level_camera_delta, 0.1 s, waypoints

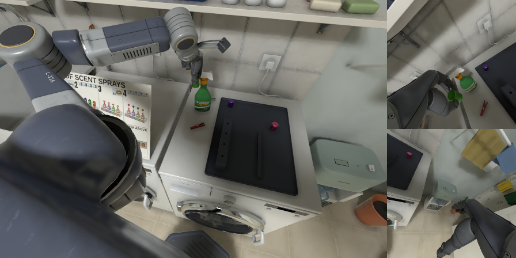R 462 420 -48, 0 100 0, 63 0 78, 96, tips 15 -12 123, 21 106 124, 4 106 125, -13 107 122, -28 104 102. L 7 371 523, 0 100 0, -18 0 -98, 19, tips 15 -29 124, 24 -64 125, 5 -63 125, -11 -43 56, -22 -42 50. Base. Head 39 52. Camera 624, 0 79 62, 100 0 0

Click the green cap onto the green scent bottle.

R501500500t500500500 L429500529500484500486t504466485i497517493m500517492r500500500l501501502 B500499500 E499500
